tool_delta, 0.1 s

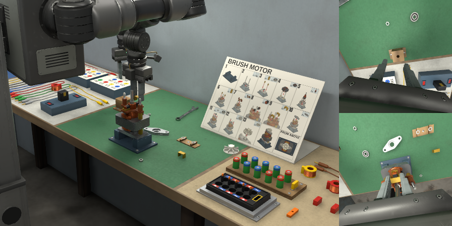R -108 623 1585, 1 100 1, 73 0 -69, 25. L -174 645 1891, 1 100 0, -92 1 -40, 45. Base. Camera 1678, 0 40 92, 100 -1 0

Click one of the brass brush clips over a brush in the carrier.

R500500502500500500490 L500500500500500500500 B500500500
